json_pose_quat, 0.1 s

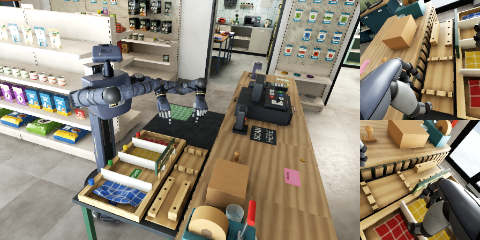R 515 103 248, 11 15 -98, 81 -59 0, 38, tips 15 10 124, 15 83 126, 6 44 74, -10 40 66, -22 39 60. L 615 237 247, -11 -15 -98, -81 59 0, 38, tips 15 -11 124, 15 -83 125, 7 -44 74, -10 -40 66, -21 -39 60. Base. Camera 1364 -792 929, -57 67 -49, 74 67 5
{"right": {"position": [0.515, 0.103, 0.248], "rotation": [0.044, -0.886, -0.453, -0.085], "gripper": 0.038, "thumb": [0.015, 0.010, 0.124], "index": [0.015, 0.083, 0.126], "middle": [0.006, 0.044, 0.074], "ring": [-0.010, 0.040, 0.066], "little": [-0.022, 0.039, 0.060]}, "left": {"position": [0.615, 0.237, 0.247], "rotation": [0.081, 0.453, -0.887, 0.041], "gripper": 0.038, "thumb": [0.015, -0.011, 0.124], "index": [0.015, -0.083, 0.125], "middle": [0.007, -0.044, 0.074], "ring": [-0.010, -0.040, 0.066], "little": [-0.021, -0.039, 0.060]}, "base": [0.000, 0.000, 0.000]}

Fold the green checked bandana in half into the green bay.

{"right": {"middle": [0.006, 0.043, 0.074]}, "left": {"position": [0.614, 0.237, 0.247], "thumb": [0.015, -0.010, 0.124]}, "base": [0.000, 0.000, 0.128]}
